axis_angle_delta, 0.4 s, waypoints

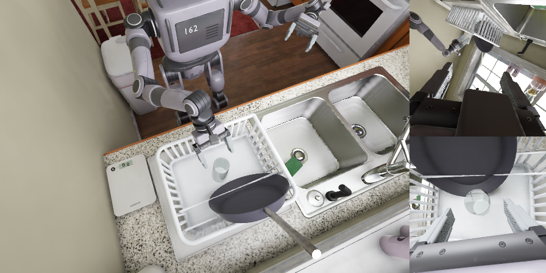R 682 -180 1084, 56 7 -83, 12 -99 -1, 94. L 369 363 1106, 60 -79 -16, 75 62 -23, 94. Camera 858 -296 1711, -38 16 -91, 42 91 -2

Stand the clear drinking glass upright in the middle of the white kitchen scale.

right position: 3.5 0.5 -6.9; rotation: 0.08 0.08 -0.99 0.5
left position: 0.0 0.0 0.0
